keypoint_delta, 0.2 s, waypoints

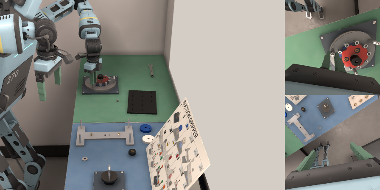R -289 657 1167, 0 100 0, -23 0 -97, 110. L -224 984 1847, 0 100 0, 41 0 91, 14. Base. Camera 1047, 2 50 87, 100 -4 0

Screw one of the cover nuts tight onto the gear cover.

R500500500 L500500500506500513494500487 B500500500
